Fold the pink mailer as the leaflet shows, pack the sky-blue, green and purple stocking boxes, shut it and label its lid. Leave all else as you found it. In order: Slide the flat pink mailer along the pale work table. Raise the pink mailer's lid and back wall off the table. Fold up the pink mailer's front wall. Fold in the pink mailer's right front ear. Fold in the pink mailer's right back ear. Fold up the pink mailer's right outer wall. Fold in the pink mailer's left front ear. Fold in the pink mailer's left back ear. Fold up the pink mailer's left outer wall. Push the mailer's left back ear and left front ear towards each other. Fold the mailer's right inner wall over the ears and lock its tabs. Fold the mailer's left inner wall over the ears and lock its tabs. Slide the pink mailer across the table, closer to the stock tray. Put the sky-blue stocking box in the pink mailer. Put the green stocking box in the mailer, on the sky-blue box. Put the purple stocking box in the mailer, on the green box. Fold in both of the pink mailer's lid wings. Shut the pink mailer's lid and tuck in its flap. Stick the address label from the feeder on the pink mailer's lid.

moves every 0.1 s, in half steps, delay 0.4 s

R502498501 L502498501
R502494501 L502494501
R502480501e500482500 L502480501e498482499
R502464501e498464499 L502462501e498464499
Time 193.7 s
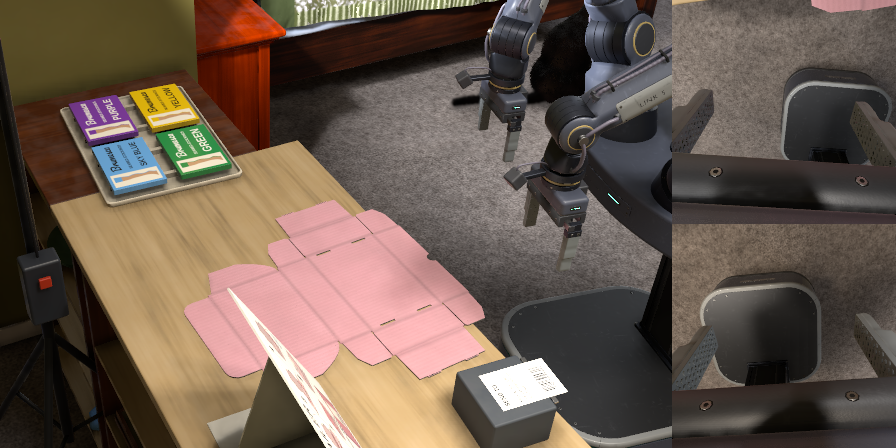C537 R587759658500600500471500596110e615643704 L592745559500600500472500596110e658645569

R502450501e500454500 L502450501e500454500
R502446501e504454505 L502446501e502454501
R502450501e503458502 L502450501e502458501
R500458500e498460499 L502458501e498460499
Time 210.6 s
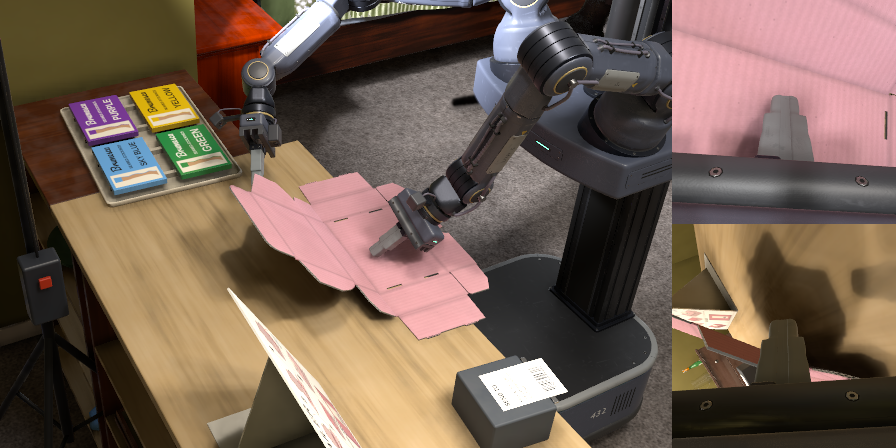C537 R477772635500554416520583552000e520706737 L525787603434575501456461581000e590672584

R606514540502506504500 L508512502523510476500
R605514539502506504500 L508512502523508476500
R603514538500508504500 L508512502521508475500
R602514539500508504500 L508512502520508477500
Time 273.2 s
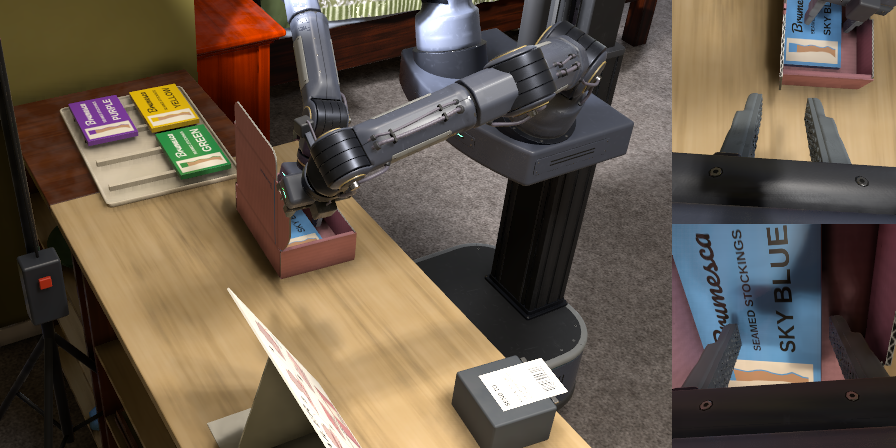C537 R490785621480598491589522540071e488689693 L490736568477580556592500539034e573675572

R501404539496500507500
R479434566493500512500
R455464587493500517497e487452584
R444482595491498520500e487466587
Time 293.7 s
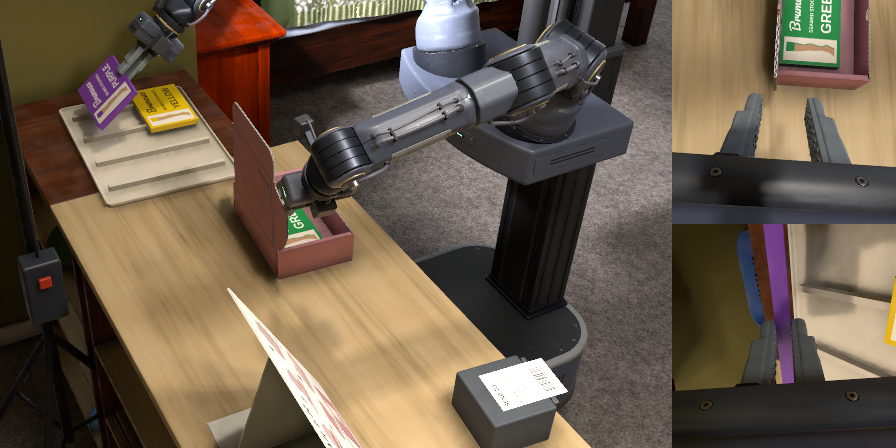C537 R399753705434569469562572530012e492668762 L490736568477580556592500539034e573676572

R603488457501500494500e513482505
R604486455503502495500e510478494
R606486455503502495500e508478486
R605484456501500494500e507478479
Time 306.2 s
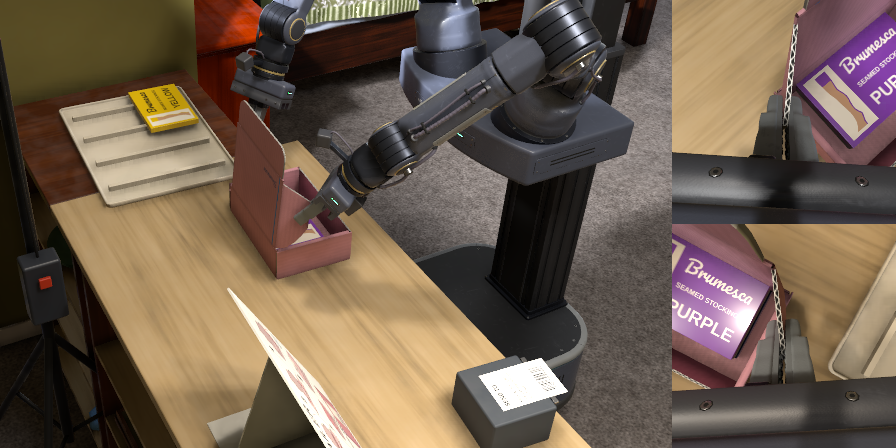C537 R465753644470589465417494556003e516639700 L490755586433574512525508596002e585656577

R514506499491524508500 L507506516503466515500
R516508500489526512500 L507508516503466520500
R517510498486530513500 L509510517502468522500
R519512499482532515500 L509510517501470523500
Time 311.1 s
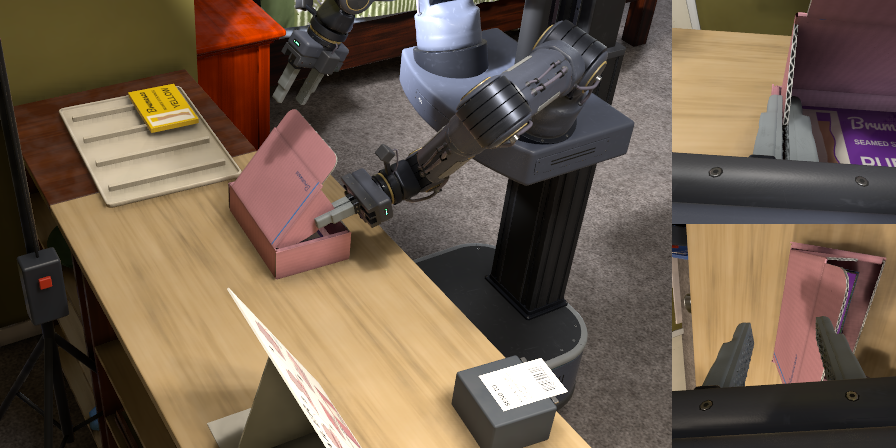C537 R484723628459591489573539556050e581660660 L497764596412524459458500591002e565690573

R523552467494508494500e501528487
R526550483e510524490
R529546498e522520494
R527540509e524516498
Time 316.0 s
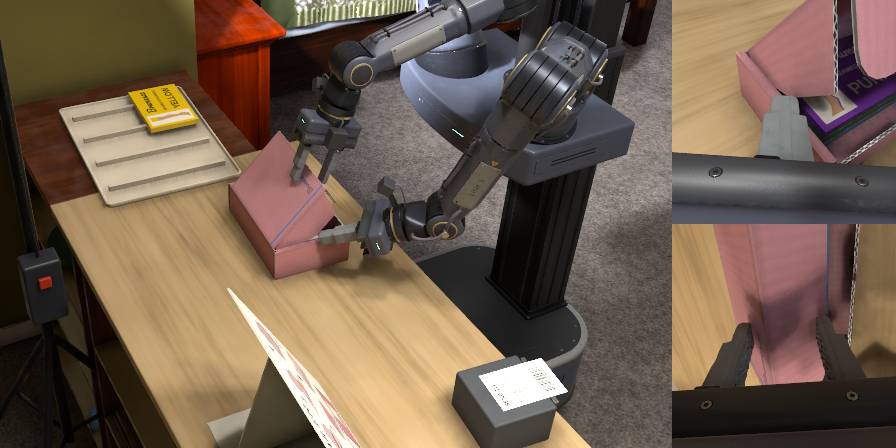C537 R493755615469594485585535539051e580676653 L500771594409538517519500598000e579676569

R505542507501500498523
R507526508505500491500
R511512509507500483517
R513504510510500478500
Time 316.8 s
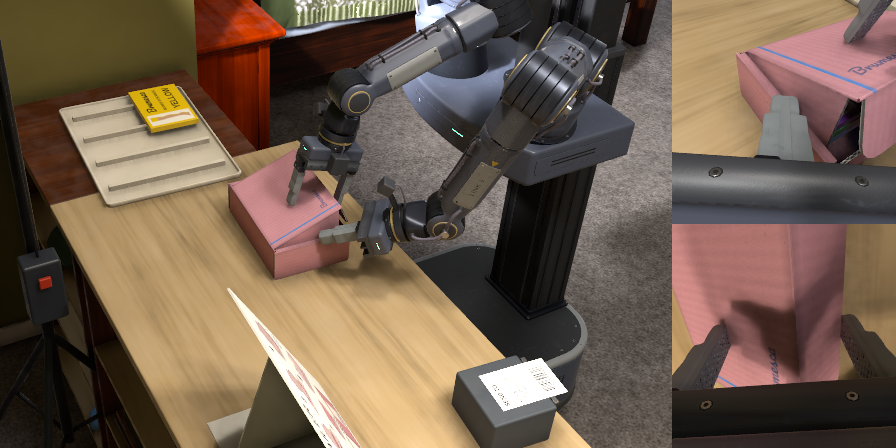C537 R497769617478597490588524541091e576681651 L500771594409538517519500598000e579676569

hold
R501496503500500500493
R499482502497498505500
R497464501496498511493
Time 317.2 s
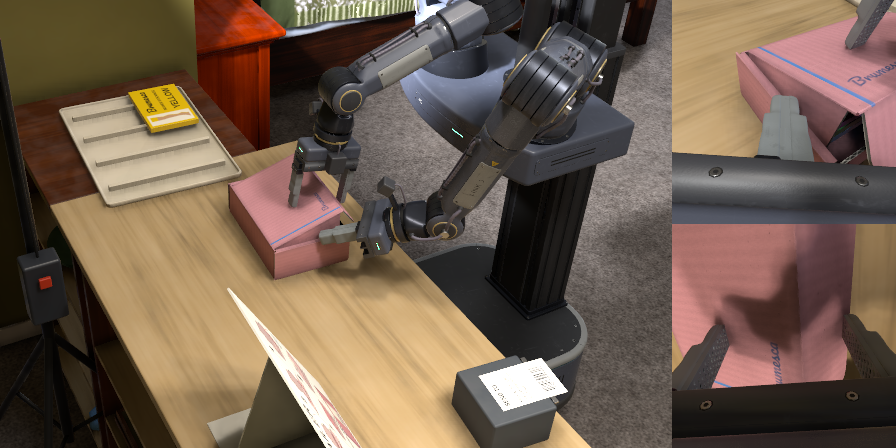C537 R498768617484598492589518541091e573680651 L500771594409538517519500598000e579676569

R497456501494500515500e535488508
R501462503494500515500e539494508
R504466505492500514493
R506470506492500514500
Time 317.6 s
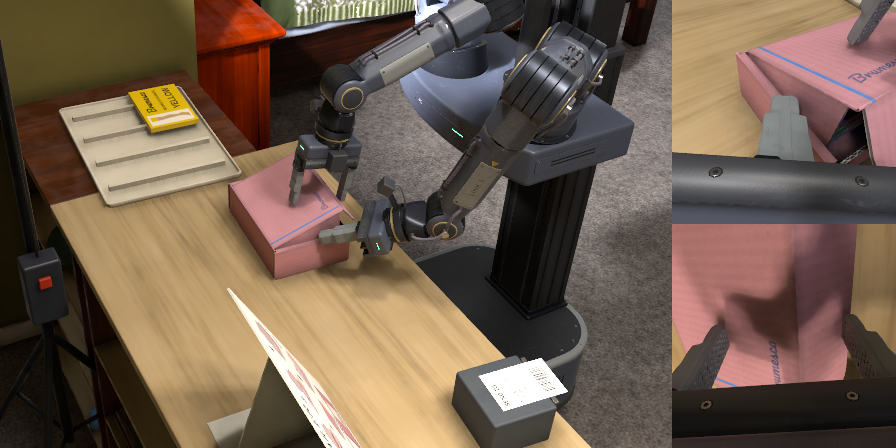C537 R498765617481598491588521542091e576678651 L500771594409538517519500598000e579676569

R502480504494500510493
hold
R499498502500500500493
hold
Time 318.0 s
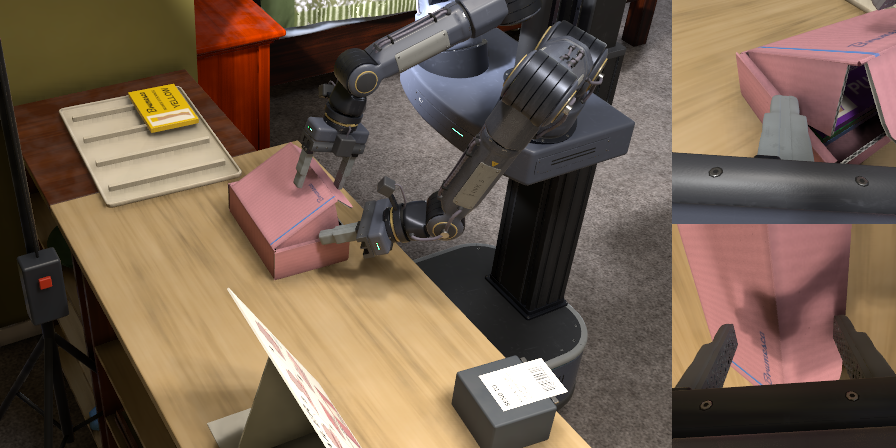C537 R498758618471595486586532540077e584676654 L500771594409538517519500598000e579676569

R499500502500500500493
hold
R499500502500500500493
hold
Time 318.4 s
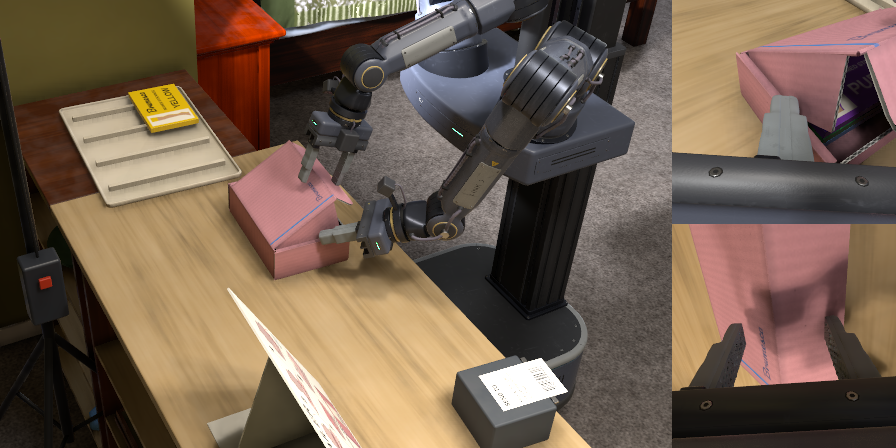C537 R499757618469594485585534540063e585675654 L500771594409538517519500598000e579676569

R499498502499500502493
hold
R501500503500500500496
hold
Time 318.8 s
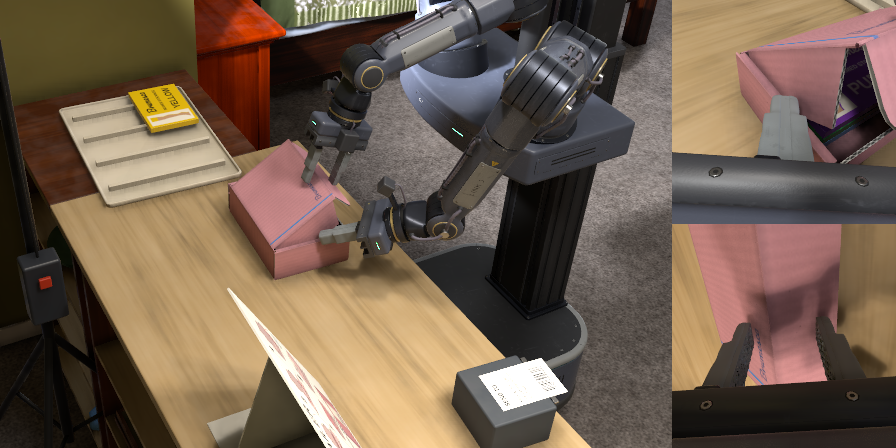C537 R499757618470594485585534540050e585675654 L500771594409538517519500598000e579676569

R501500503500500500500
R499500502500500500506
R492508498
R483518493500502500510
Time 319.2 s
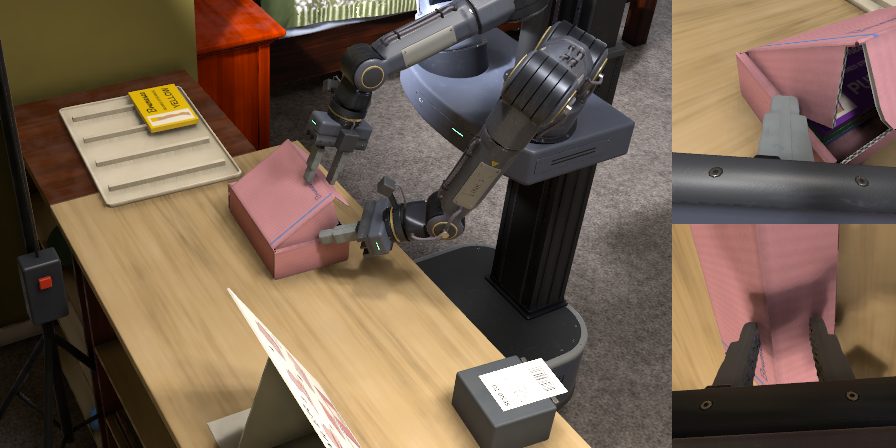C537 R499757618469594485585534540039e585675654 L500771594409538517519500598000e579676569

R480526491
R483528493499500502508
R490532494
R497534498500500500500e495524493
R502534501501500494500e484522491
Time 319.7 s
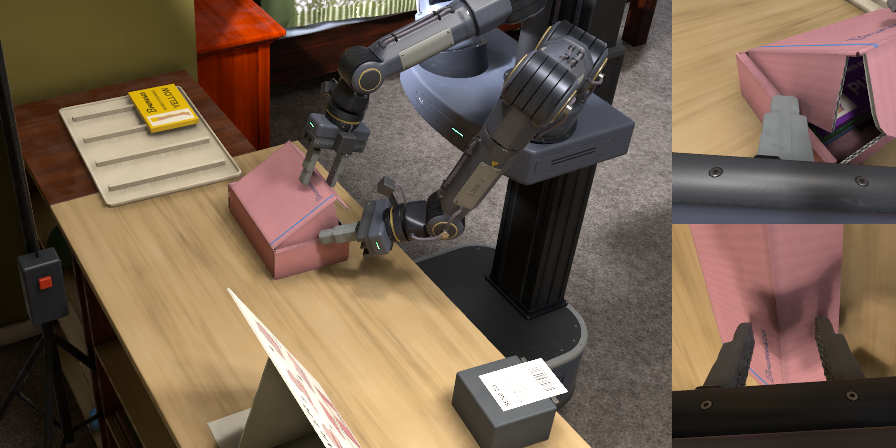C537 R497759617470594486585533540050e582677653 L500771594409538517519500598000e579676569

R504534505505500487500
R502524504504500489497
R501514503503500495508
hold
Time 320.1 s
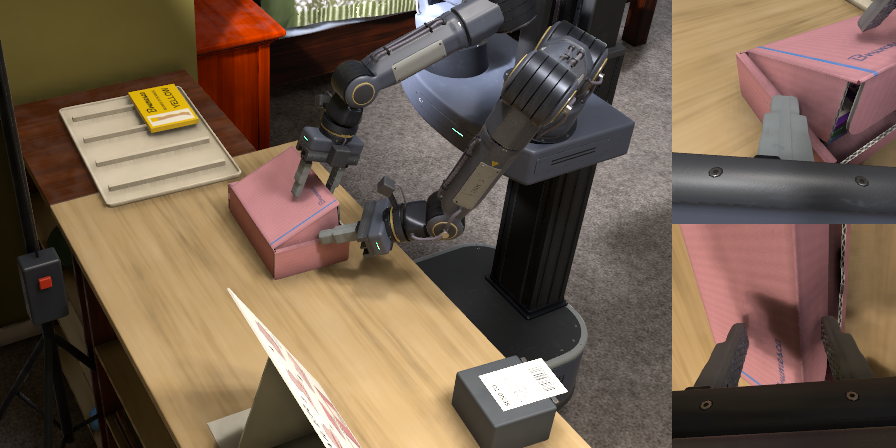C537 R495765616470595486586533540058e579681651 L500771594409538517519500598000e579676569

hold
hold
hold
hold
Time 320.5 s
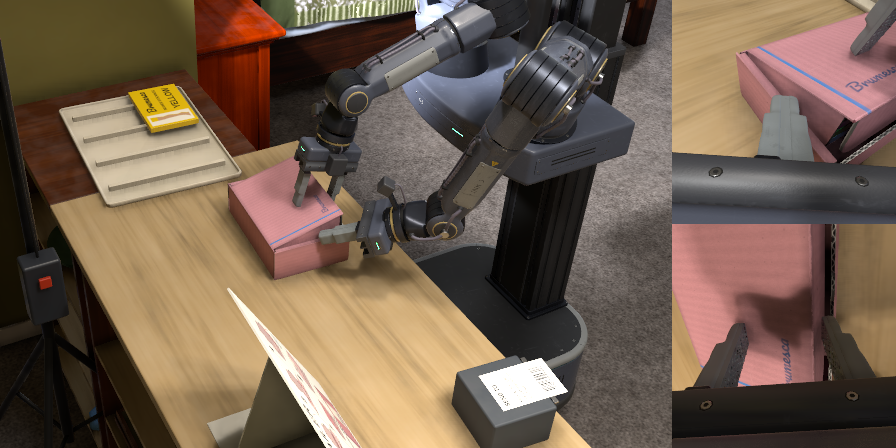C537 R496769616475596489587527541057e577682651 L500771594409538517519500598000e579676569

R502506504501500494511
R506510506502500492522
R508508507502500492500
R509506508504500493510
R513508510505500491500
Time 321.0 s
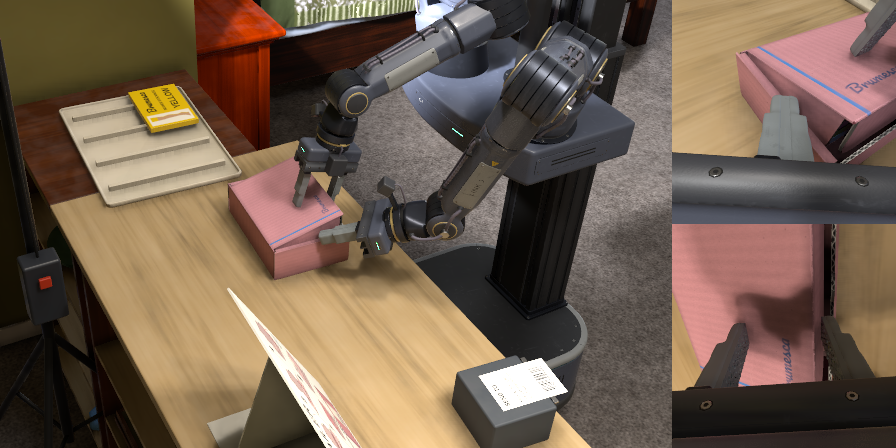C537 R496770616477597489588526541069e576682650 L500771594409538517519500598000e579676569

R509508508505500491500
R508506507
hold
hold
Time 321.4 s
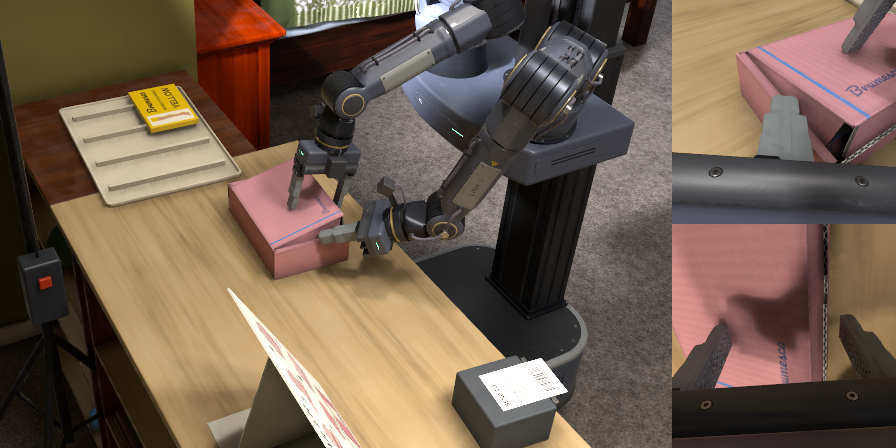C537 R497771617481598491588521542090e574682650 L500771594409538517519500598000e579676569

R507514504
R509524505
R509530505
R507526504
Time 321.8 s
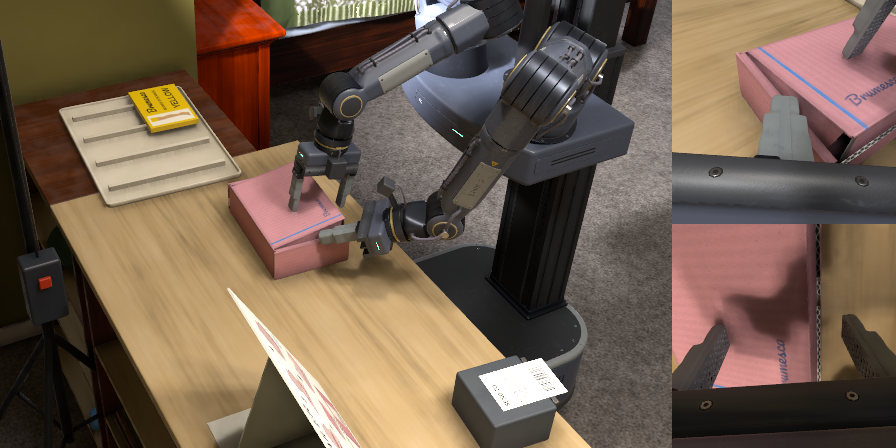C537 R498771617483598492589518542090e574682650 L500771594409538517519500598000e579676569

R505516503
hold
hold
R506472506500498496500e507488504 L511488497
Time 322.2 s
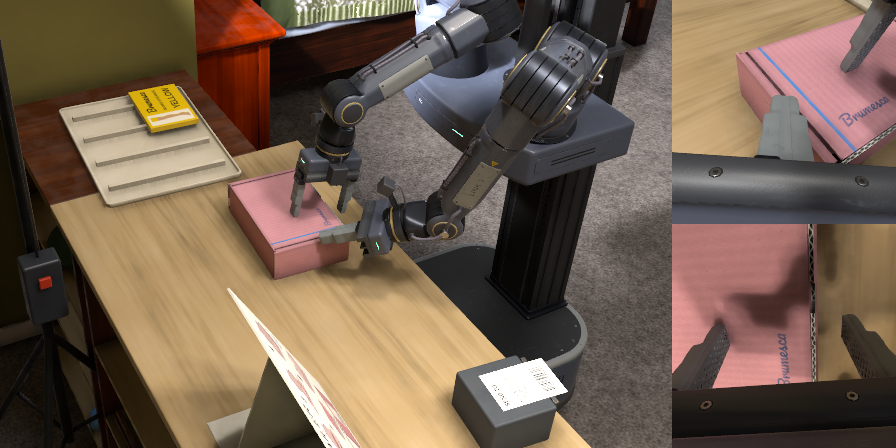C537 R499776618483598492589519542090e573684650 L500771594409538517519500598000e579676569

R509438512 L524472491499500497510
R514420536 L551456476498500499508
R521432565 L574452464496500500510
R521446588501494503500 L578456452486504497500
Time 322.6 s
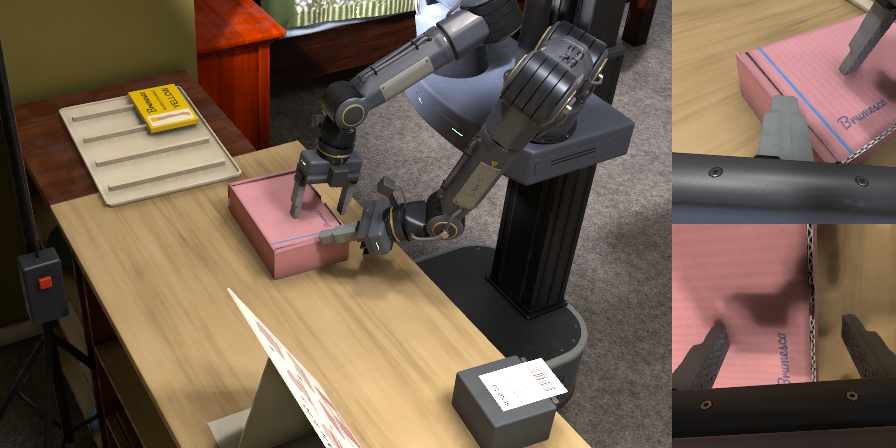C537 R499775618483598492589518542090e574683650 L500771593409539517519500598000e580675569

R517458595502488505500e532448529 L566466452479508493504
R506470586501478507500e520456525 L549478459483510481500
R494476570501470510500 L537486463491510467512
R486482557502466513500 L529488468494510462500
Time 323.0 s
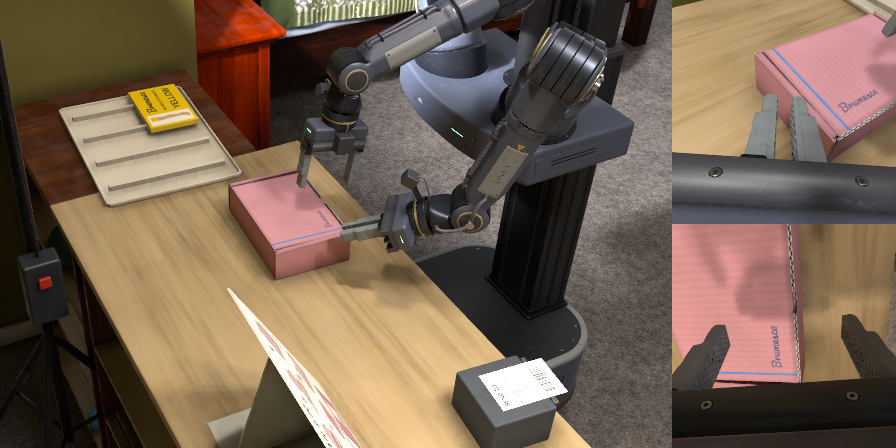C537 R503759632483598492587519545090e580670655 L515761584411542516520506598006e591664570

R486486549502464513500 L531490465492510461504
R486488545502464513500 L533490466488512465500
R484486544502464513500e483466518 L532490463482514467504
R484486544501464514500e479464520 L534490464477516471500
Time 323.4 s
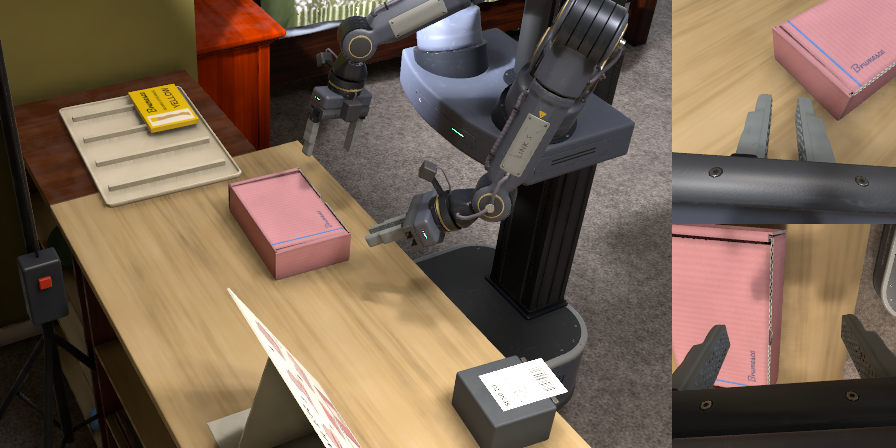C537 R502755644479597488576524560090e583661660 L522758577421559518528508596019e595650578

R485486547499464513500e474462522 L533490466473518475504
R486488545500464512500e468462523 L531490469469518482500
R486486545502464513500 L527490472467518488503
R486486545501462514500 L527490472465518492500
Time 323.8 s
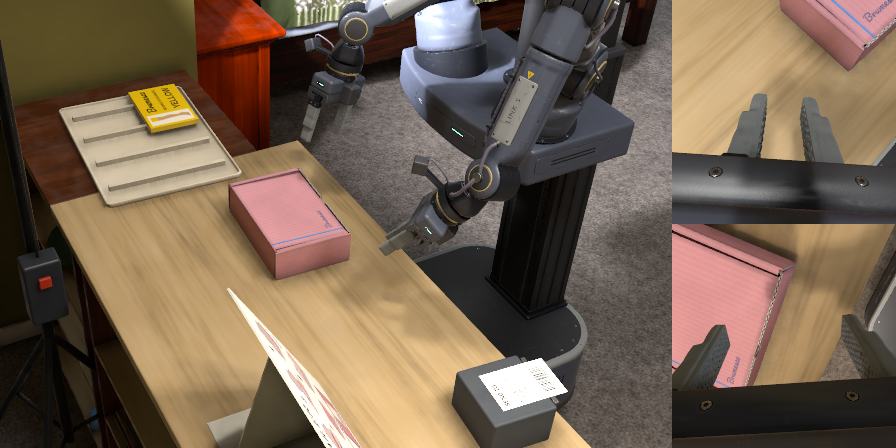C537 R498752653473595483556530578090e579653665 L529756569439578517539511591027e592642586

R487486543499464513500 L525492475465516494503
R486486545501464514500 L525492475464516495500
R486486545502462513500e466484515 L525492475463516497504
R488488541502464513500e466488511 L525490475463516500500
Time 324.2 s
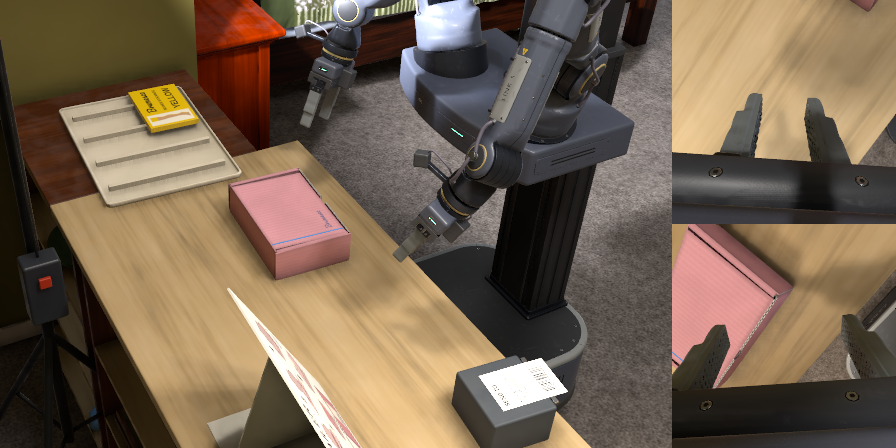C537 R495749662470592476531534589090e572644670 L535754563449586505552527581034e593637591

R488488541500464512500e462488511 L523490476462514502504
R489488535500470512500 L521492480469512501500
R491492527500476509500 L518496485478510502500
R492492526501480507500 L514496487480510503500
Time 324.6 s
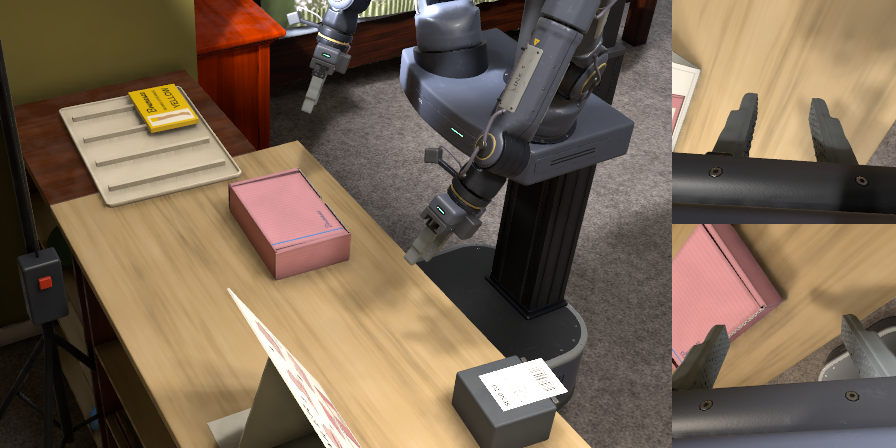C537 R492747671469590468504535594090e564640674 L540753557450586488562545564041e600635592

R494492527501480507500 L518496485479510504508
R494490531500476509500 L520490477474512506500e599552467
R491490536501470510500 L527488469470512508509
R487488543500468512500 L534486457470516513500
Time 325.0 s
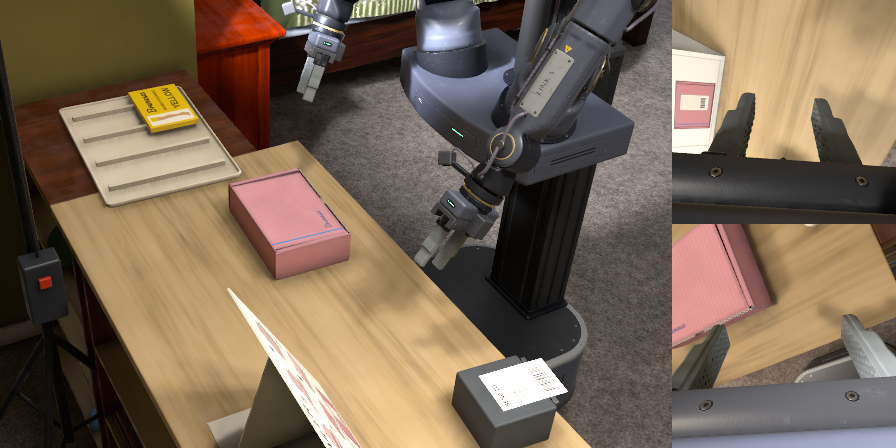C537 R490745677470588462484534592090e558638677 L544752553448582476566556550045e616640586

R488488541500468512500 L549486443474518517500e625576495
R495492529501478507500 L561488429489518519500
L568490426506516522500e549518514
L545494450510510515500
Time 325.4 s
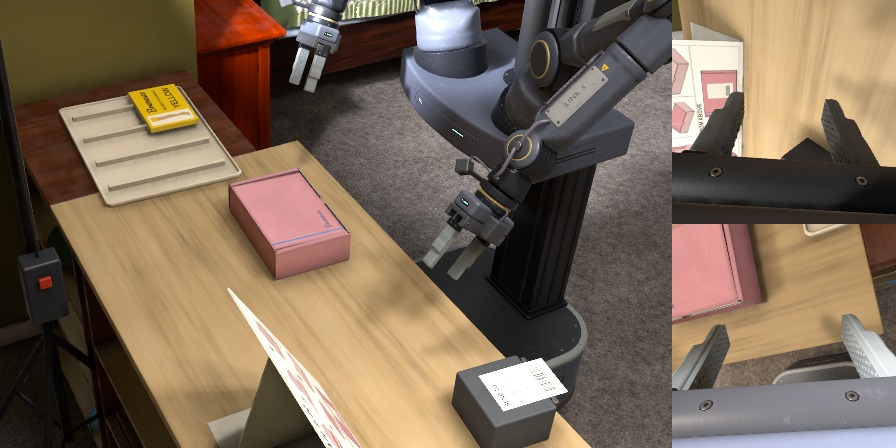C537 R488743684472586456463532587090e550636681 L550751546442573466567568531062e637651581

R499500502 L519494479
hold
hold
hold
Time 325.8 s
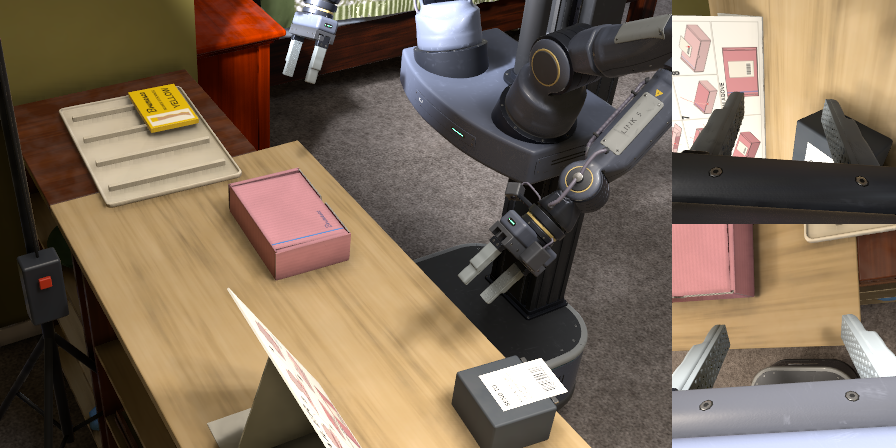C537 R487742687474585454453531583090e545635683 L562749532429565472560576524062e649657583

L499498502
hold
hold
R501500503
hold
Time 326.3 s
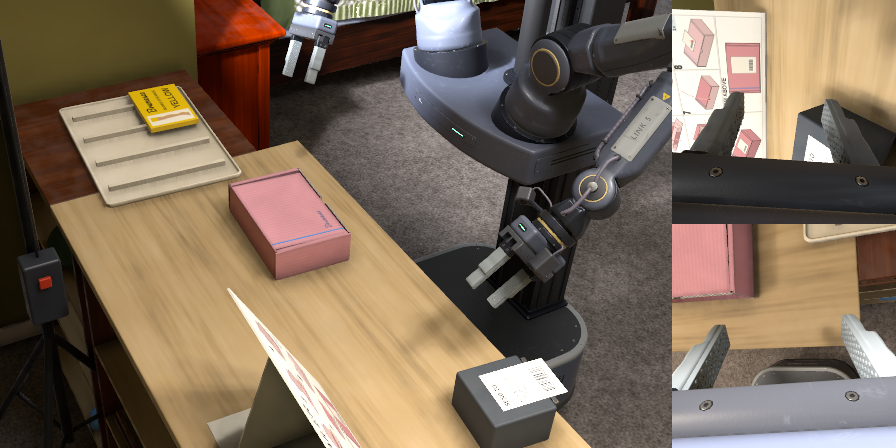C537 R487742687474585454454531583090e545635683 L562749532429564472560576524062e649657583

hold
B498503500
B493512500
L503498502 B486525500
B478538499
B472547499
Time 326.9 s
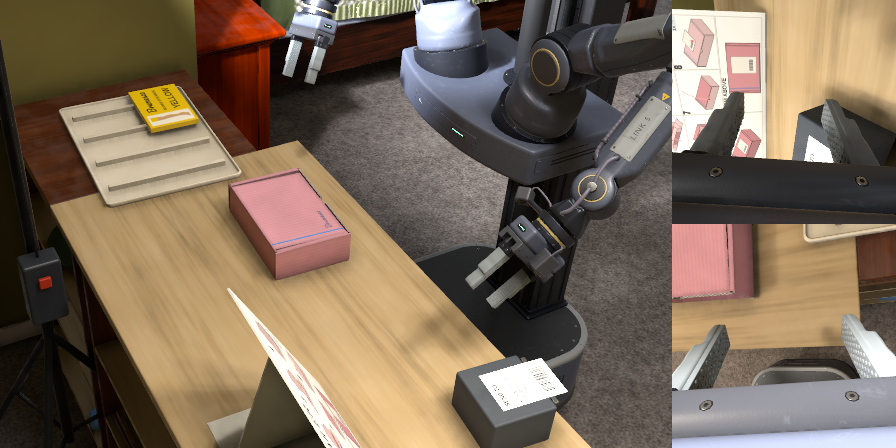C537 R487742687474585454454531583090e546635683 L562749532429565472560576524062e649657582

B471550499
B472548500
B477541500
B483530500
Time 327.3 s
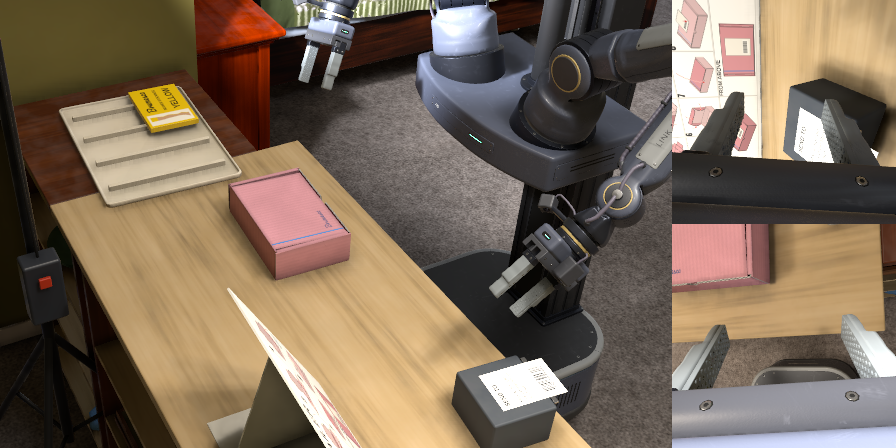C537 R501742679474585454454531583090e560635675 L576749524429565472560576524062e663657574

B491515500
R495502504
hold
hold
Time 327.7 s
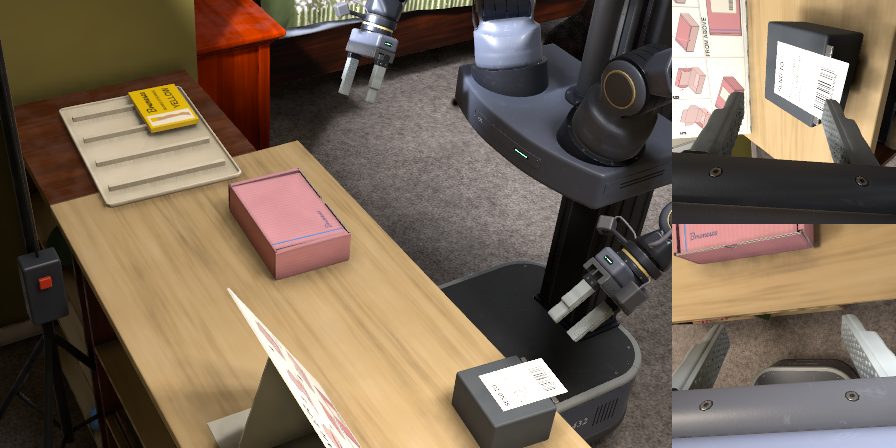C537 R519742668473585454454530583090e576635664 L593749513429564472560577524062e680657563

hold
hold
hold
hold
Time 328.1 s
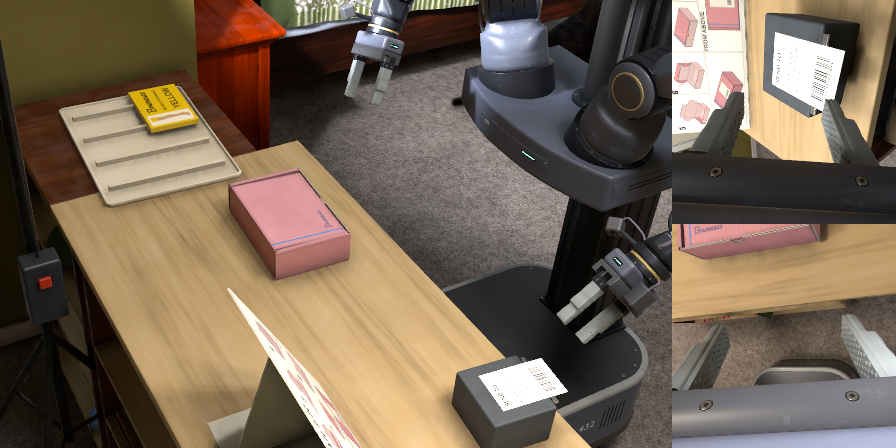C537 R519742668474585454454531583090e577635664 L593749513429565472560576524062e681657563

L503526502
L508552502
L509544500500498500500
hold
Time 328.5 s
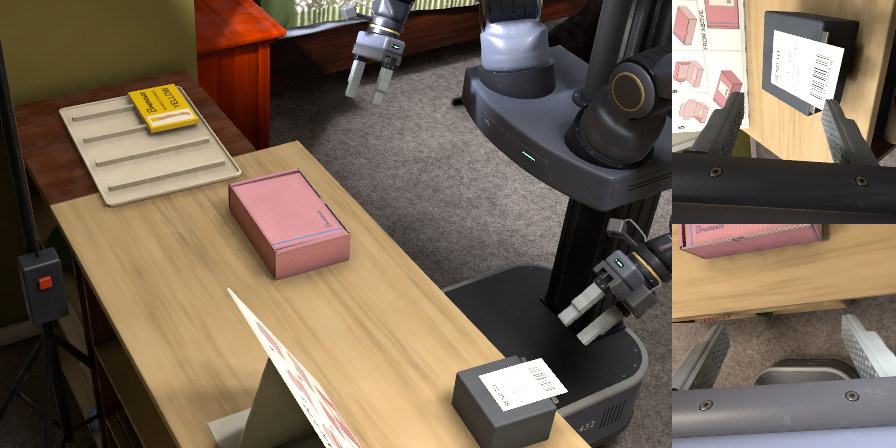C537 R520742668474585454454531583090e578635663 L594749513429565472560576524062e681657563

hold
hold
L481524496
L464550491
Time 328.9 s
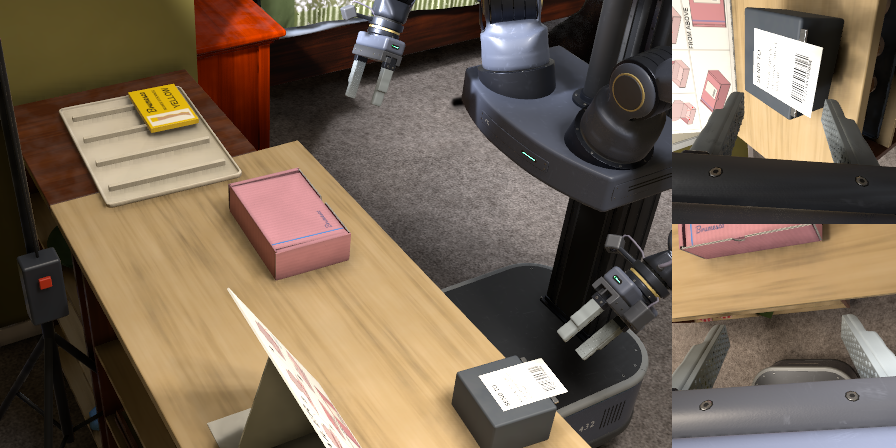C537 R520742668474585454454531583090e578635663 L595756512429565472560576524062e685665560

L454556488
L461538487
L476518493
hold
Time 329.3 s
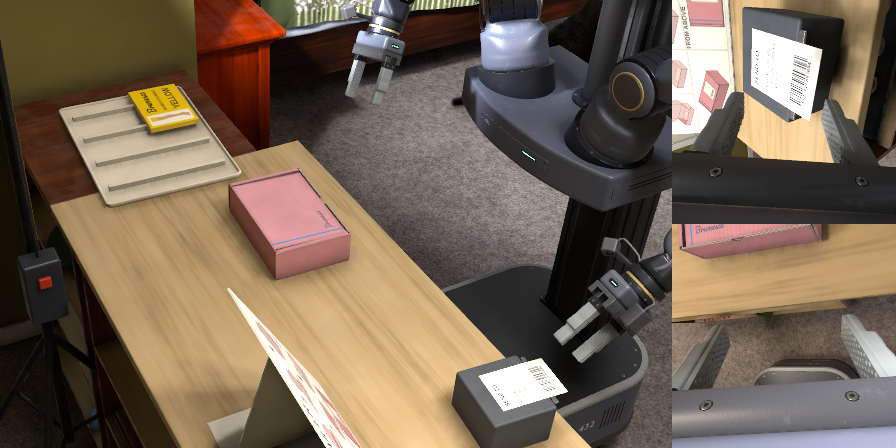C537 R520742668474585454454531583090e578635663 L591762511429565472560576524062e683671556

L501498503
L501498503499500502494
L501498503
hold
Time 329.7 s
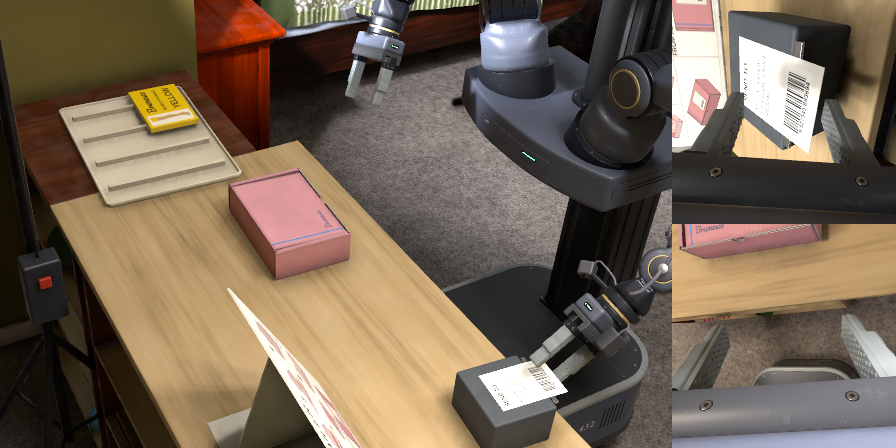C537 R520742668474585454454531583090e578635663 L586767509429565472560576524062e680677551

L501496503500500500494
hold
L501498503500500500494
hold
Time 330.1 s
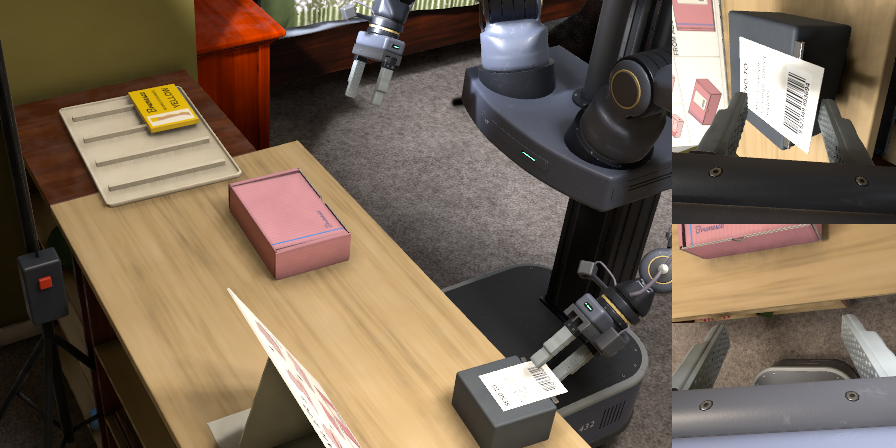C537 R520742668474585454454531583090e578635663 L586767509429564471559577524056e681678551

L497498501500500500494
hold
L496496500500500500494
hold
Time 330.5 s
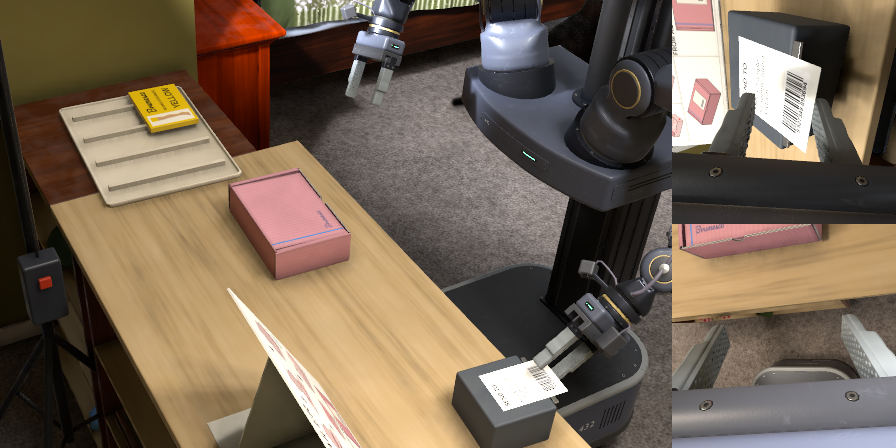C537 R520742668474585454454531583090e578635663 L586767509429564472560577524045e681678552

L494496499497500501494
hold
L496500500499498502494
hold
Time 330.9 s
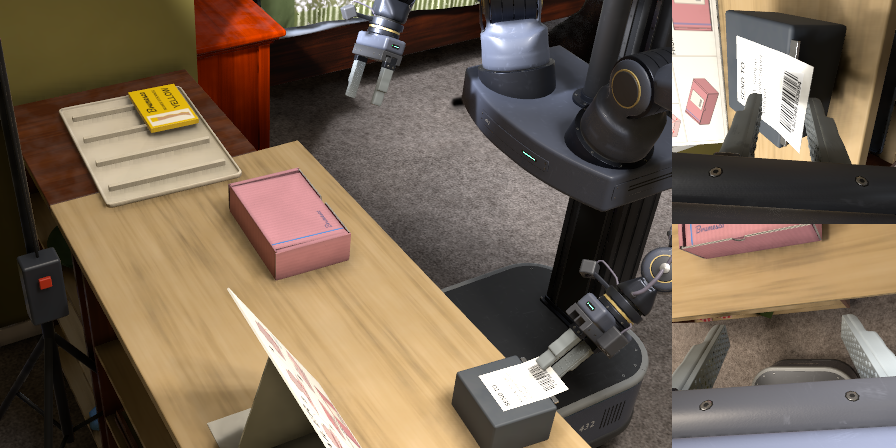C537 R520742668474585454454531583090e578635663 L587767510429565472560576525034e680676552

L502498504500500500494
hold
L501498503500500500494
hold
